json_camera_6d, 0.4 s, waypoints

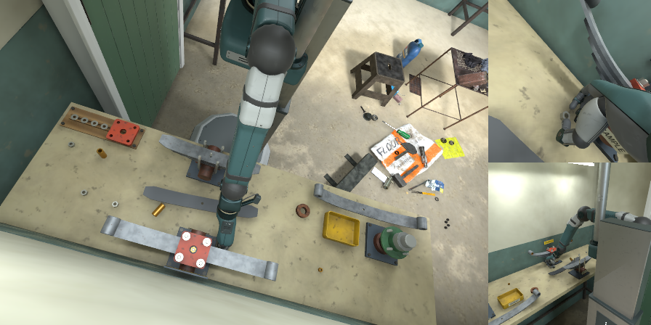R -68 249 829, -21 36 91, -10 92 -39, 13, tips 17 27 106, 17 67 108, 7 43 75. Base. Camera 866, 21 -36 -91
{"arm": {"position": [-0.068, 0.249, 0.829], "rotation": [0.973, 0.172, 0.152, -0.102, 0.917, -0.386], "gripper": 0.013, "thumb": [0.017, 0.027, 0.106], "index": [0.017, 0.067, 0.108], "middle": [0.007, 0.043, 0.075]}, "base": [0.000, 0.000, 0.000]}

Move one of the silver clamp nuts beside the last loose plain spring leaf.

{"arm": {"position": [-0.070, 0.254, 0.840], "rotation": [0.973, 0.172, 0.152, -0.101, 0.916, -0.387], "gripper": 0.005, "thumb": [0.018, 0.031, 0.106], "index": [0.018, 0.058, 0.108], "middle": [0.007, 0.043, 0.075]}, "base": [0.000, 0.000, 0.000]}
